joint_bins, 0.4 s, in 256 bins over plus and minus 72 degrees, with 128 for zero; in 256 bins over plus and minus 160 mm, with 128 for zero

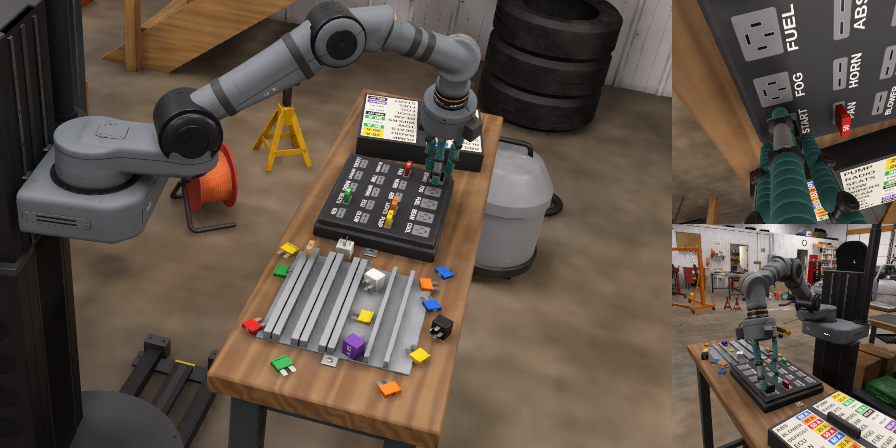R joints -5 -16 49 61 -2 73 62, 672 272 63, 5 32 -95, -93 -32 -16, 33. Torso joints 732. Base. Camera 499 -1274 927, -1 83 -55, 99 8 11

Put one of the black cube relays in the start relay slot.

129 127 126 130 129 126 129 48 128 128 128 128
